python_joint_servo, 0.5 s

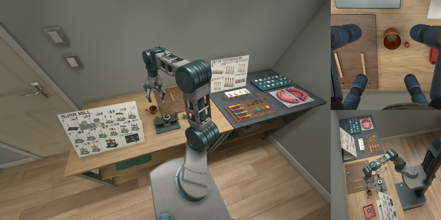R joints 29 -50 19 85 -1 77 -25, 582 64 1046, -1 0 -100, 69 72 -1, 97, tips 0 -58 157, 58 0 157, 0 58 157, -58 0 157. Torso joints 594. Base. Head -15 50. Camera 15 143 1562, 62 -17 -76, -26 -97 0
arm.servo_j([0.504, -0.865, 0.331, 1.485, -0.013, 1.336, -0.430])
arm.gripper.move(0.097)
arm.move_thumb(0.000, -0.058, 0.157)
arm.move_index(0.058, 0.000, 0.157)
arm.move_middle(0.000, 0.058, 0.157)
arm.move_ring(-0.058, 0.000, 0.157)
torso.move(0.594)
base.move(0.000, 0.000, 0.000)
head.move(-0.264, 0.871)

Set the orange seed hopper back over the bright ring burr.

arm.servo_j([0.506, -0.881, 0.608, 1.453, 0.001, 1.081, -0.429])
torso.move(0.595)
